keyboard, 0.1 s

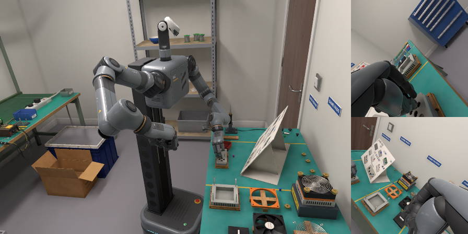R -66 481 743, 6 98 19, 99 -9 14, 0, tips 24 44 81, 24 47 124, 6 44 75, -13 40 67. L 184 842 1201, 16 93 -32, 21 29 93, 1, tips 17 -39 124, 24 -55 125, 6 -57 124, -14 -42 57. Base. Camera 910, -3 44 90, 100 8 0

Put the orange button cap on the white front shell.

L> x1
